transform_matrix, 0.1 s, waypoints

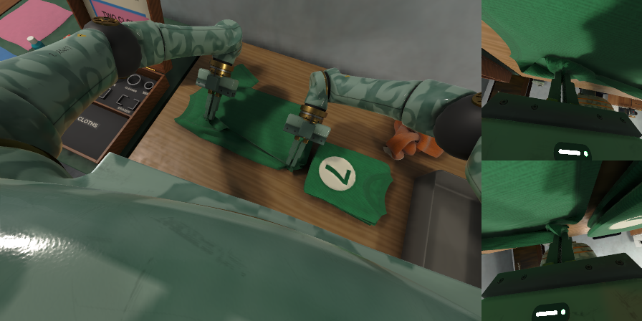R 359 -48 41, -79 5 -61, -6 -100 0, 4. L 421 231 43, -73 5 -68, -6 -100 -1, 5. Base. Head 20 69. Camera 124 19 554, 34 12 -93, 34 -94 0
right matrix: 0.605 -0.061 -0.794 0.359 -0.038 -0.998 0.047 -0.048 -0.796 0.002 -0.606 0.041; gripper: 0.004
left matrix: 0.678 -0.058 -0.733 0.421 -0.033 -0.998 0.048 0.231 -0.734 -0.008 -0.679 0.043; gripper: 0.005
base: 0.000 0.000 0.000
head: 0.351 1.199

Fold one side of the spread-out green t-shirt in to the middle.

right matrix: 0.642 -0.061 -0.765 0.352 -0.040 -0.998 0.046 -0.047 -0.766 0.001 -0.643 0.048; gripper: 0.000
left matrix: 0.687 -0.050 -0.725 0.410 -0.028 -0.999 0.043 0.231 -0.726 -0.009 -0.688 0.061; gripper: 0.007
head: 0.346 1.194
